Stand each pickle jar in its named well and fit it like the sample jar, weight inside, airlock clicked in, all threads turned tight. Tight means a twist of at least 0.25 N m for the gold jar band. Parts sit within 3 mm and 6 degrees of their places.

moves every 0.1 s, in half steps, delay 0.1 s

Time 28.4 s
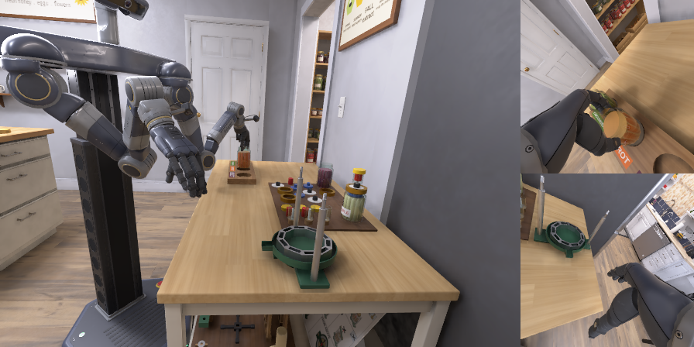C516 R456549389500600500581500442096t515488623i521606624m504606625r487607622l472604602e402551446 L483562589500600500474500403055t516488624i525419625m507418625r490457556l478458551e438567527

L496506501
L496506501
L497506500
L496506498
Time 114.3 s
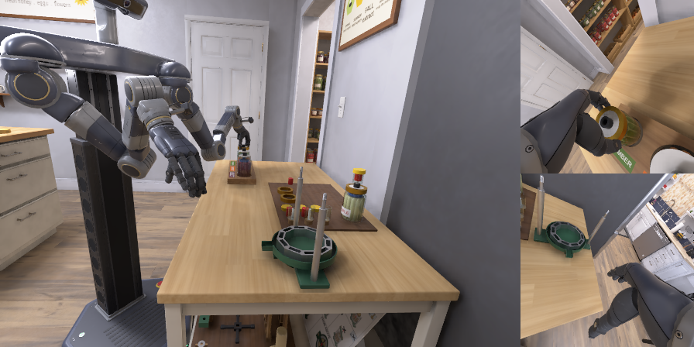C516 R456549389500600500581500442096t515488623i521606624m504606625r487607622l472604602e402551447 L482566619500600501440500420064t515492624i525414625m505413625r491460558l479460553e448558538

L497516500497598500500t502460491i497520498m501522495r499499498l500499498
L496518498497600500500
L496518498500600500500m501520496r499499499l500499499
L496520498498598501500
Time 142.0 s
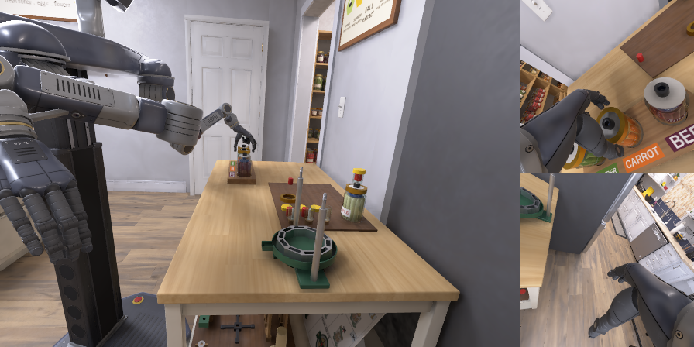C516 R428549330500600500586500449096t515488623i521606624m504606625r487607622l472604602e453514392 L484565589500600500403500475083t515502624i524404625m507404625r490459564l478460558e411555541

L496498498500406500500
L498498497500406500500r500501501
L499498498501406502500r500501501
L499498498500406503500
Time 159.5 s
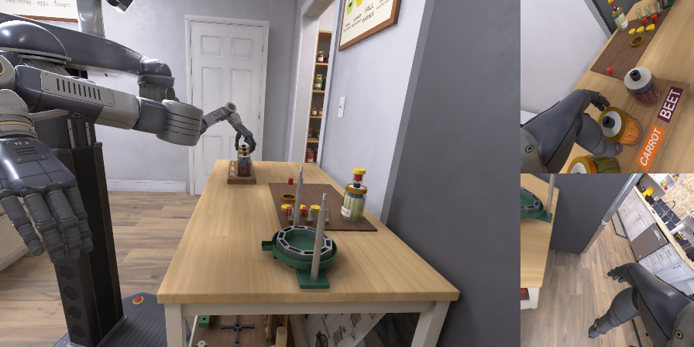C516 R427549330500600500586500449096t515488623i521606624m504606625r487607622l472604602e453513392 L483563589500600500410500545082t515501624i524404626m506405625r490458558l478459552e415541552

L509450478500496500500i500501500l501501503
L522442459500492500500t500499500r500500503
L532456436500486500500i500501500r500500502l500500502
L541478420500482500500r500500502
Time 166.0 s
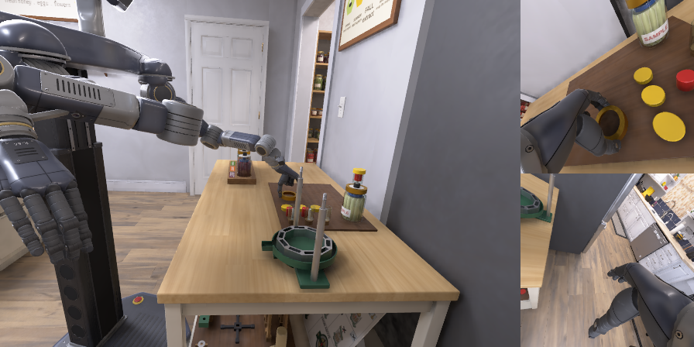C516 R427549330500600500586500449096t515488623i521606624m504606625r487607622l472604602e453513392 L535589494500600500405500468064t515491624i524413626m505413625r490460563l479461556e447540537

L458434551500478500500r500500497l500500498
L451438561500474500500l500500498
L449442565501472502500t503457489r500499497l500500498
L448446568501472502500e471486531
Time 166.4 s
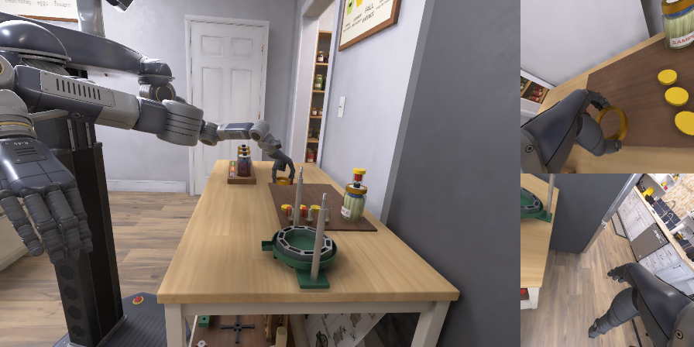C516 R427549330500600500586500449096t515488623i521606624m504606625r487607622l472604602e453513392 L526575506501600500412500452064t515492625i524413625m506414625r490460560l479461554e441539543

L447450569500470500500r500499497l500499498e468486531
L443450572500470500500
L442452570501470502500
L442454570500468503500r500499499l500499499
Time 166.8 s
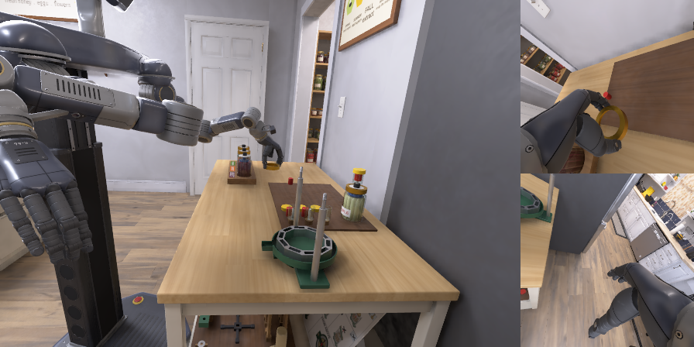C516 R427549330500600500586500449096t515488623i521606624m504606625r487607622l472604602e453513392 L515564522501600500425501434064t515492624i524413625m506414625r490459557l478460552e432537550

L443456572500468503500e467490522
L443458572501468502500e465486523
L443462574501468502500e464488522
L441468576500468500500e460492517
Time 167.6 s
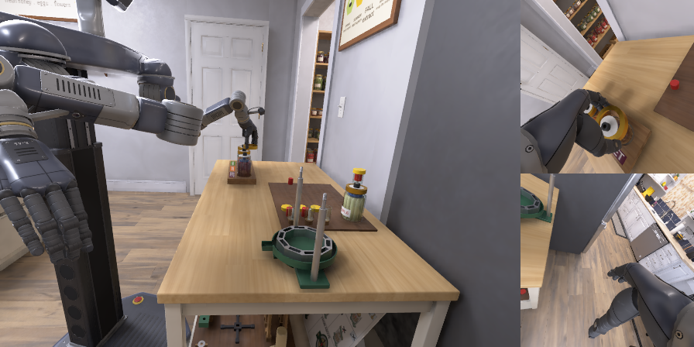C516 R427549330500600500586500449096t515488623i521606624m504606625r487607622l472604602e453513392 L490552555500600500465500406064t515492624i524413625m506414625r490458556l478459551e413536556

L478544524500490500500
L490534507501496502500
L497518500
hold
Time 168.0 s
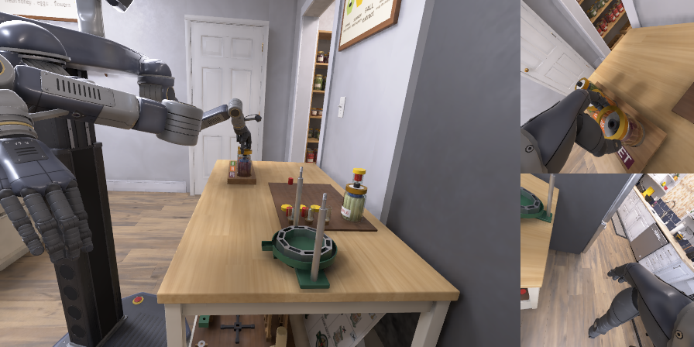C516 R427549330500600500586500449096t515488623i521606624m504606625r487607622l472604602e453513392 L486561559500600500472500404064t515492624i524413625m506414625r490458556l478459551e409540554

hold
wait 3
L498498497
hold
hold
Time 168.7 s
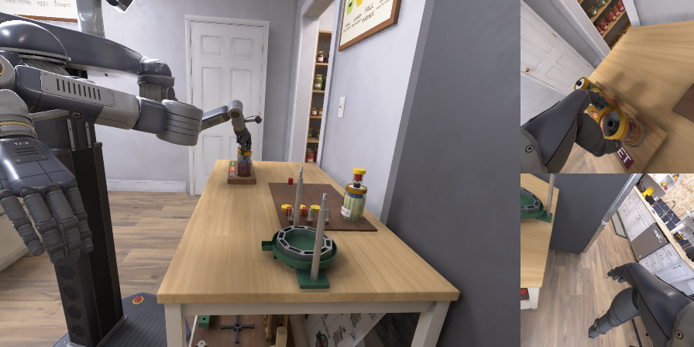C516 R427549330500600500586500449096t515488623i521606624m504606625r487607622l472604602e453513392 L486561559500600500472500404064t515492624i524413625m506414625r490458556l478459551e409540554

hold
L497500500
L497504500t502457490i499522498r499499499l500499500
L497508500
L499510498
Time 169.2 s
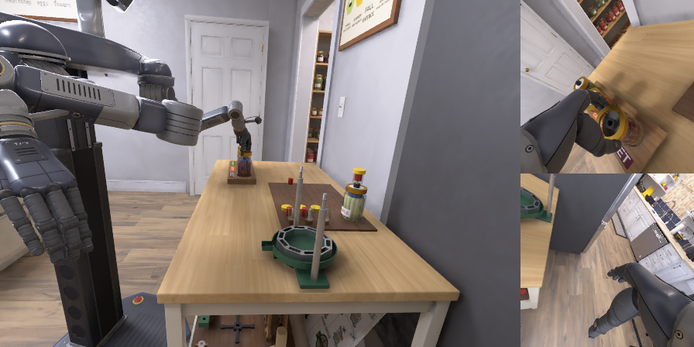C516 R427549330500600500586500449096t515488623i521606624m504606625r487607622l472604602e453513392 L486562559499600500472500404064t514492624i524413625m506414625r490457556l478458551e408541554

L498510497
L496510498
L497508500
hold
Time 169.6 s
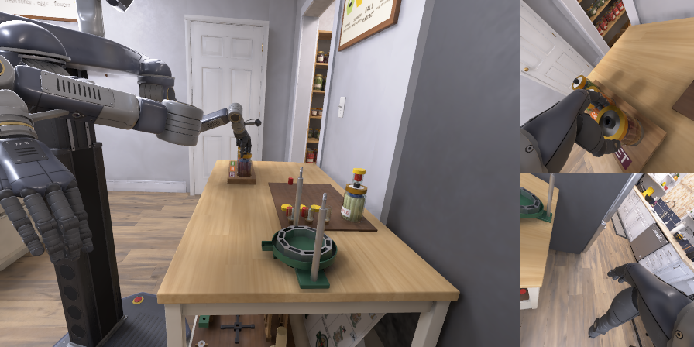C516 R427549330500600500586500449096t515488623i521606624m504606625r487607622l472604602e453513392 L486565559500600500472500404064t514492624i525414625m506414625r489457556l478458551e407542553

hold
L499502498500504500500
L499504498500528500500e469494505
L499504498500554500500
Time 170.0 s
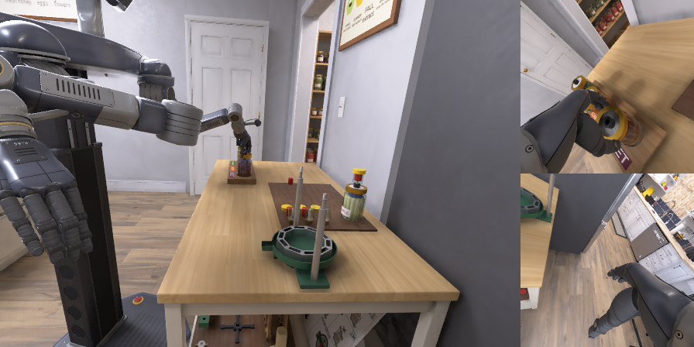C516 R427549330500600500586500449096t515488623i521606624m504606625r487607622l472604602e453513392 L486565559500600500464500407063t513492624i525414625m506414625r489457556l478458551e405541553

L497504500500564500500t505457490i497522498
L499504498499564498500e463556453
L499504498499562498500e489592418
L499506498500570500500e503576423
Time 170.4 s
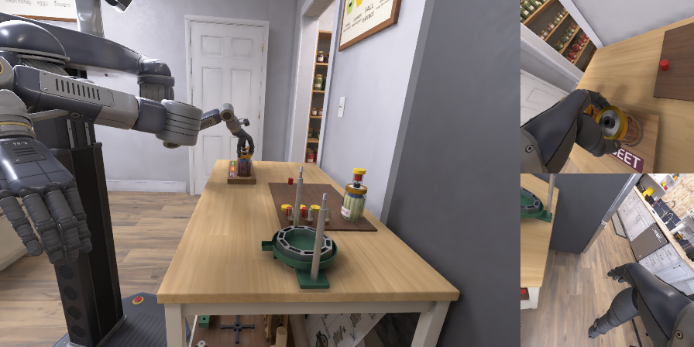C516 R427549330500600500586500449096t515488623i521606624m504606625r487607622l472604602e453513392 L486565559500600499425500434064t514492624i524413625m506414625r489457556l478458551e397551545

L499506498501582502500e510548446
L499506498500590500500e521532465
L497506500499594498500e537520480
L498506501500598500500e554506495
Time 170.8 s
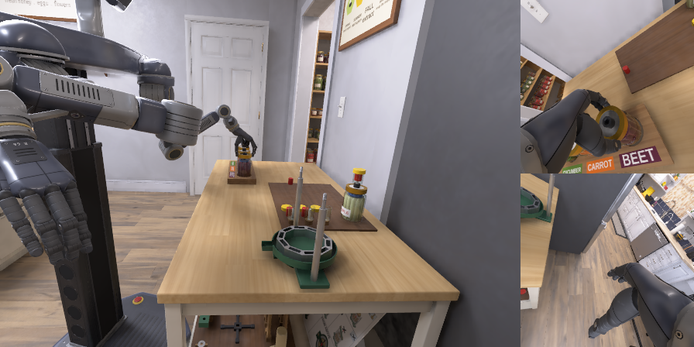C516 R427549330500600500586500449096t515488623i521606624m504606625r487607622l472604602e453513392 L486565559500600500400500493064t515492624i523413625m506414625r489457556l478458551e402558537

L499506498500598500500e552486516
L500506497499598498500
L500506497500598500500
L499506498500598500500e536440555
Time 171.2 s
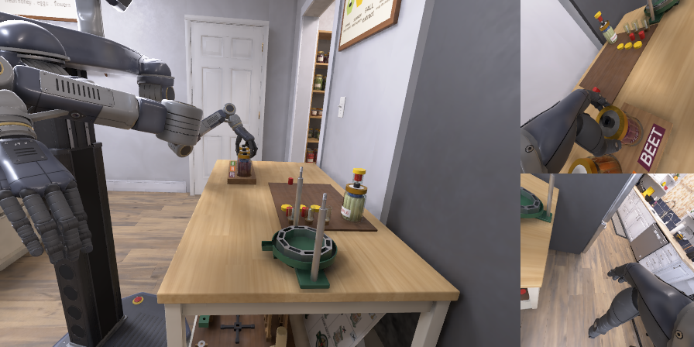C516 R427549330500600500586500449096t515488623i521606624m504606625r487607622l472604602e453513392 L486565559500600501422499563064t515492624i523413625m506414625r489457556l478458551e411551544

L499506498498598501500
L500506497498598501500e539420553
L500506497499600498500e534400557
L498506497499598498500e543396545
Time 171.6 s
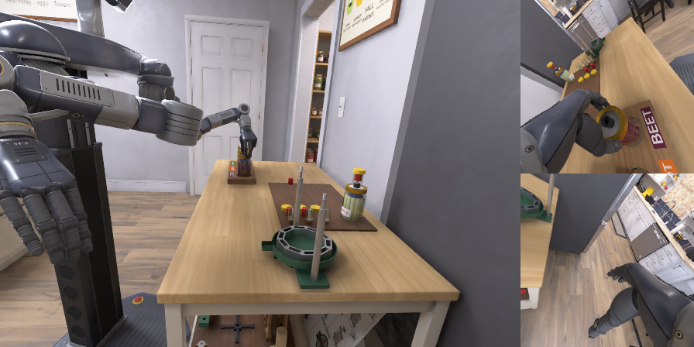C516 R427549330500600500586500449096t515488623i521606624m504606625r487607622l472604602e453513392 L486565559500600500486500599064t516492624i523414626m506414625r489457556l478458551e419533557

L498506497500596500500e556400528
L499506498500590500500e558406514
L499506498498578501500e552416504
L499504498498552501500e538446497
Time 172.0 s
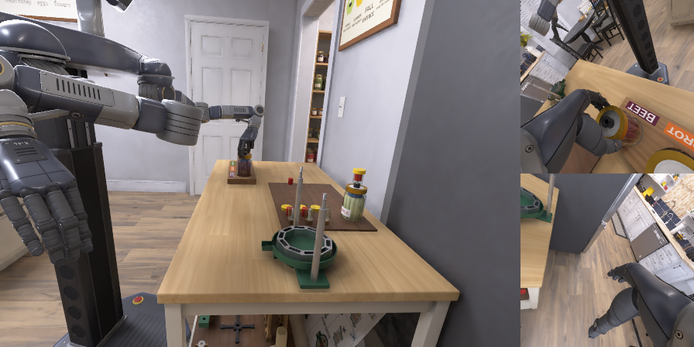C516 R427549330500600500586500449096t515488623i521606624m504606625r487607622l472604602e453513392 L486565559500600500550500586064t516492624i523414625m506414625r489457556l478458551e431512561

L499504498500522500500
hold
hold
Lt501458491i499521498m500520497
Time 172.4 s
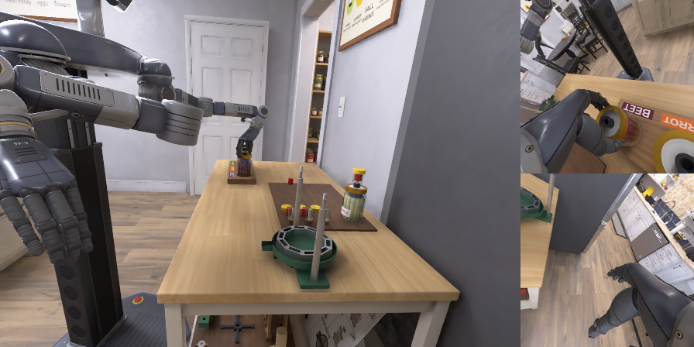C516 R427549330500600500586500449096t515488623i521606624m504606625r487607622l472604602e453513392 L486565559500600500558500581064t516492624i523413626m506414625r489457556l478458551e432509561

L499502498t500479498i499510500m500510499
L499500498t500501500i499500500m500501500
L499498498t500502500i500498500m500499500e503492500
L499498498499496498500t500503500i500497500m500498500e500488503
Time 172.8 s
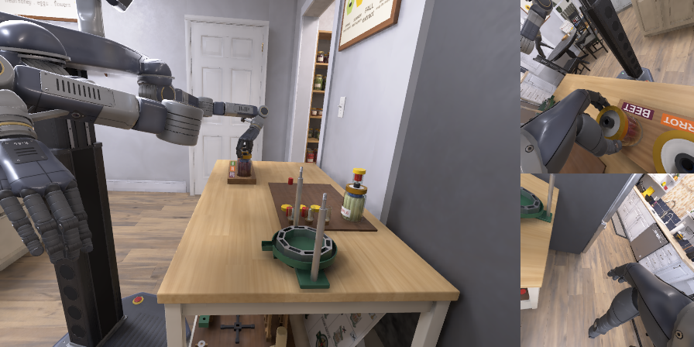C516 R427549330500600500586500449096t515488623i521606624m504606625r487607622l472604602e453513392 L486565559500600500558500581068t516495624i523412626m506413625r489457556l478458551e433509561

L499496498499470498500t500503500i500497500m500497500e482490509
L496496498500442500500t500509499i500492500m500492500r500502502l501501502e459496515
L494496499500420500500i500492500m500491500r500501504l500501503
L496496498500408500500t500505500i500496500m501495500r501503505l500501503e413520517
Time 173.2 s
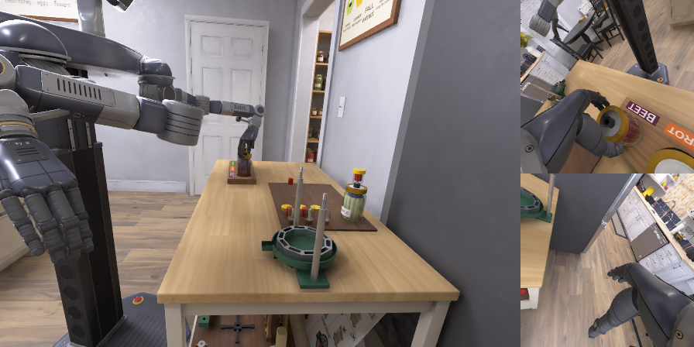C516 R428549330500600500586500449096t515488623i521606624m504606625r487607622l472604602e453513392 L486565559500600500522500598083t516502624i524404626m506405625r490459558l478459552e423509564

L496496498499402498500t499500501i500501500m501500500r500501506l501502505
L498496497499402498500r500500504l501501503
L498496497499414498500m500501500r500500504l500500503
L498496497499430498500t500499500l500500502
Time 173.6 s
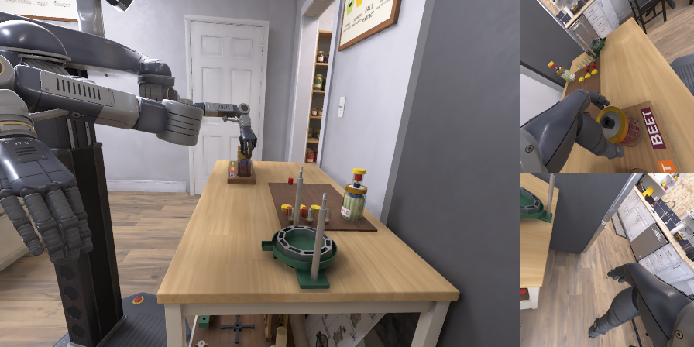C516 R427549330500600500586500449096t515488623i521606624m504606625r487607622l472604602e453513392 L486565559500600500452500588083t515502625i524405626m507405625r490459563l478460557e403514565

L499496498502460499500r500500502
L499498498502488499500
Lr500500501l501500501
hold
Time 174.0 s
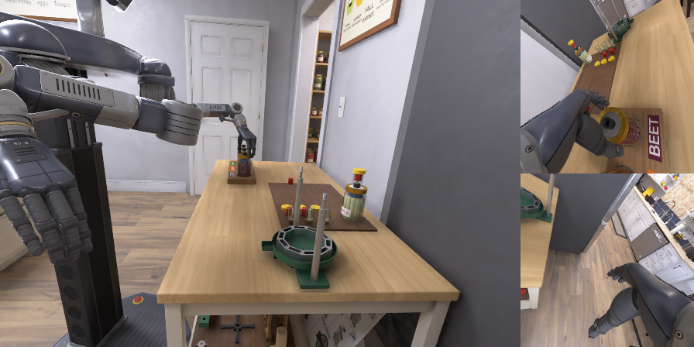C516 R428549330500600500586500449096t515488623i521606624m504606625r487607622l472604602e453513392 L486565559500600500437500578082t515502625i524405626m506405625r490460565l478460558e398515565

hold
L496498498500500500500l500501501
L494498499t500493500i500507500m500508500
L493500500t500489500i500511500m500512500
Lt500489500i500510500m500512500
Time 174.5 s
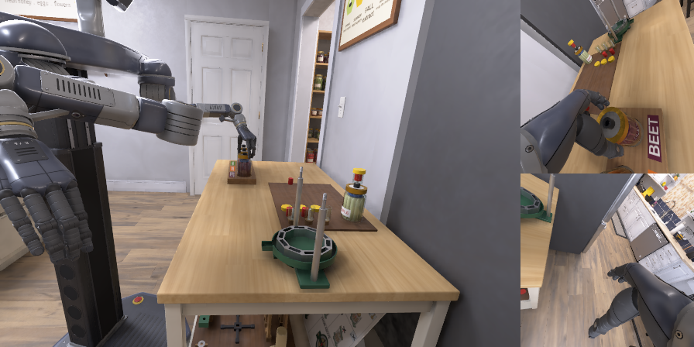C516 R427549330500600500586500449096t515488623i521606624m504606625r487607622l472604602e453513392 L485565559500600500437500578074t515498625i524409626m506409625r490460566l479461560e397516565

Lt500490500i500509500m500502500
Lt500487500i499505500m500507499r500500499l500499499
Lt501471497i499512499m500514497r500500497l501500497
L497502500500514500500t503458491i498519498m499521495e515492504
L497506500500540500500r500500497l501499497
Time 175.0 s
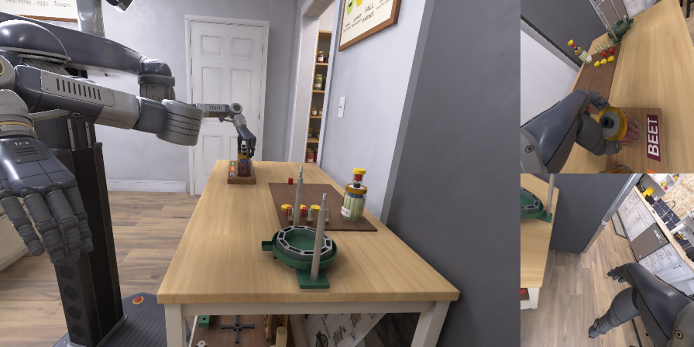C516 R427549330500600500586500449096t515488623i521606624m504606625r487607622l472604602e453513392 L485565559500600500439500579065t515493625i524414625m506413625r490460564l479461558e398515565

L497506500500562500500t503458490i498522497m500523495r500500497l501499497
L497506500500578500500e583486501
L497506500500588500500r500500497l500500498
L497506500501590502500
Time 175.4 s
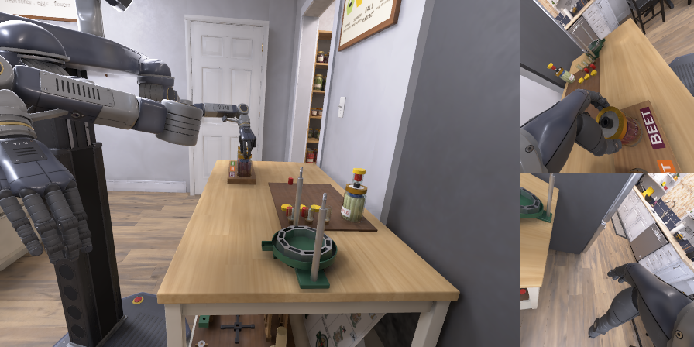C516 R427549330500600500586500449096t515488623i521606624m504606625r487607622l472604602e453513392 L485565559501600500484500599064t515492624i523414625m506413625r490460561l479460555e414512565

L497506500501590502500t502458491i499521498r500499497l500500498e588478485
L497506500500590500500
L497506500500584500500t502459491i499519498m500521496r500499498l500499498e566476481
L499506498501572502500t502460492e557468483
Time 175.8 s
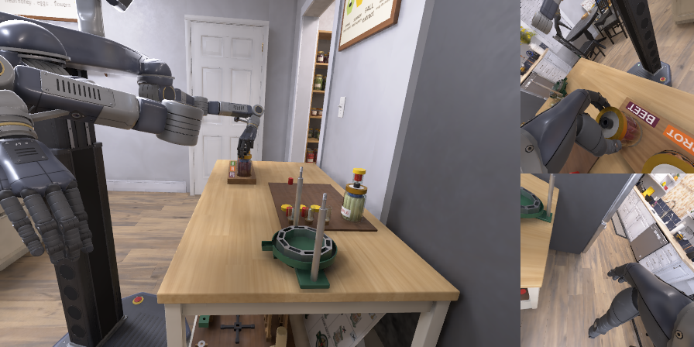C516 R427549330500600500586500449096t515488623i521606624m504606625r487607622l472604602e453513392 L485565560501600500549500587064t515493624i524415625m506414625r490459558l479460552e431507562

L499506498501552502500
Lt502462492i498518498m500520496r499499499l500499499
L496504498500506500500
Lt503462493r500499499
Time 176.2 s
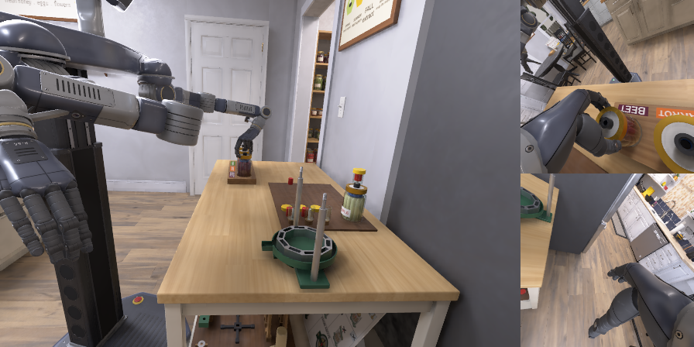C516 R427549330500600500586500449096t515488623i521606624m504606625r487607622l472604602e453513392 L485565560500600500573500568064t515493624i524415625m506414625r490459557l478459551e435504560

Lr500498499
Lt501480499i499509500m500510499r500499500
L499500498t500500499i500500501m500501500r500501500
Lt500501500i500498500m500499500
L497498500t500502500i500497500m500497500
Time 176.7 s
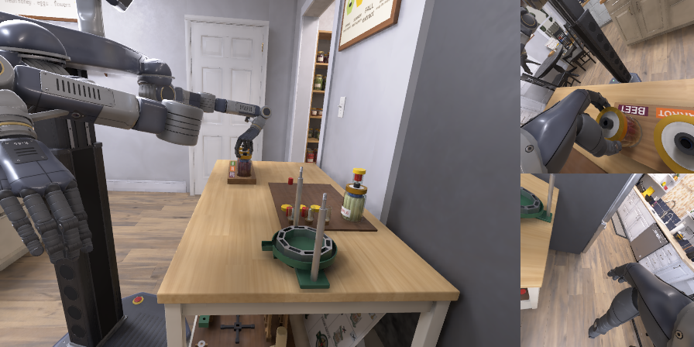C516 R427549330500600500586500449096t515488623i521606624m504606625r487607622l472604602e453513392 L485565560500600500573500568068t515495624i524413626m506412625r490458556l478458551e435504560

L496498498500482500500t500503500i500497499m500497500
L498498497500452500500t500508500i500493500m500492500r500501502l500501501e480504510
L499498496500426500500i500493500m500492500r500501504l500501503
L498496497502406499500t500504500m500496500r500501507l501502506
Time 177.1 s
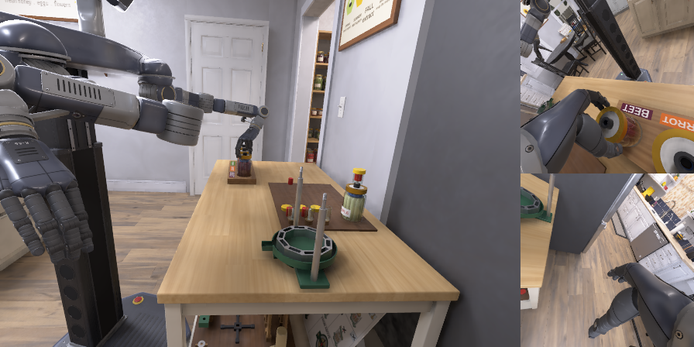C516 R428549330500600500586500449096t515488623i521606624m504606625r487607622l472604602e453513392 L486565559500600500547500588082t514502624i524406625m506405625r490460558l478459552e430505562

L496496498500396497500e408522523
L499496498499394498500t501499500r500500504l500501502e399514518
L498496497499400498500r500500502l500500502
L499496496499412498500t500499500r500500502e411512504
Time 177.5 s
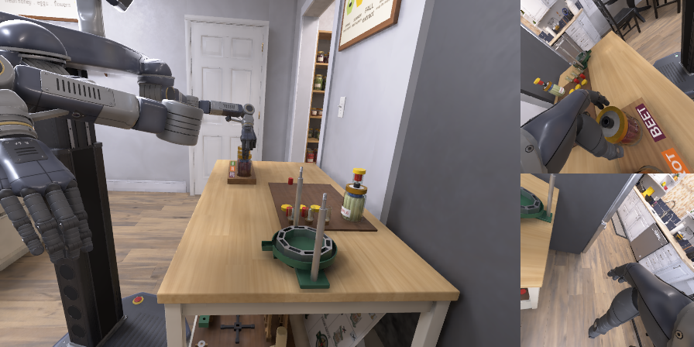C516 R427549330500600500586500449096t515488623i521606624m504606625r487607622l472604602e453513392 L485565559499600500470500596083t515502624i524405625m506404625r490460564l478461557e408509566

L500496497499440498500r500500502
L499498498499474498500l500500502
hold
hold
